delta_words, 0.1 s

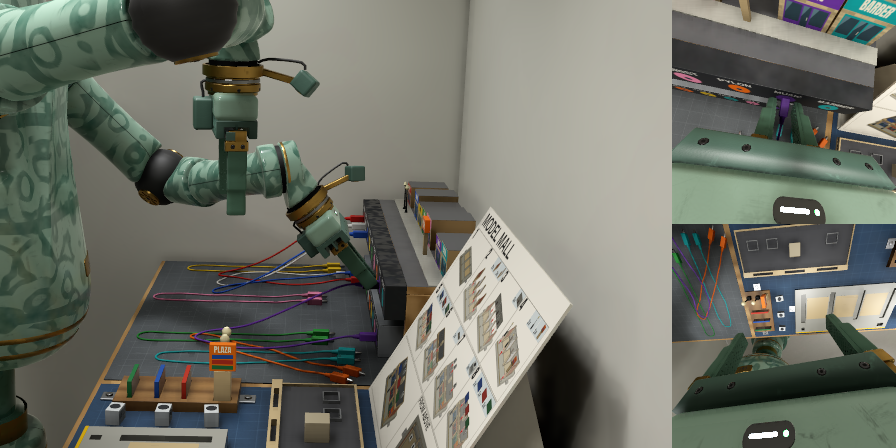R -114 240 1170, 0 100 0, 18 0 -98, 110. L 61 419 1454, 64 76 2, 3 0 -100, 22. Base. Camera 539, 1 23 97, 100 -3 0

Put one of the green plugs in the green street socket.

L left 8 up 6 tipaway 0
